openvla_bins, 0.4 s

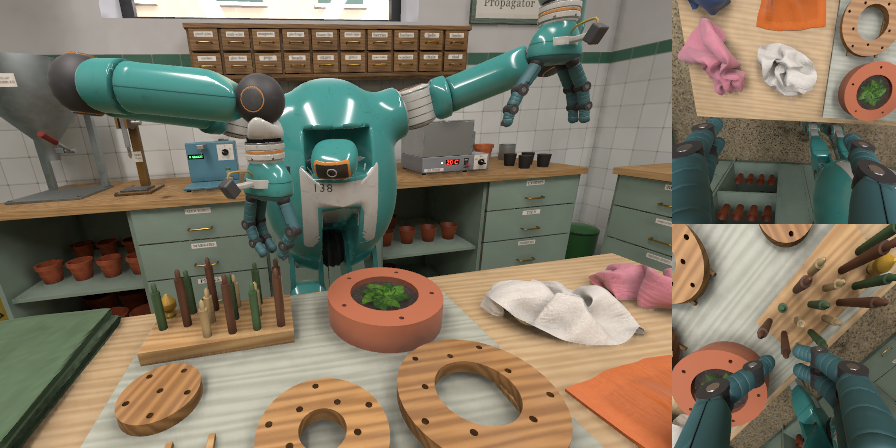R -105 41 540, 3 95 32, -82 -16 55, 19, tips 0 -18 146, 12 17 147, -12 17 147. L 380 -196 579, 5 95 30, -98 10 -16, 126, tips 0 75 145, 12 -74 147, -12 -74 147. Base. Camera 1160, -4 -95 -30

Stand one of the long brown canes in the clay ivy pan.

129 142 132 128 128 128 38 128 128 128 128 128 128 128 128 128 128 128 128 128 128 128 255 128 128 128 128 128 128 128 128 128 128 128 128
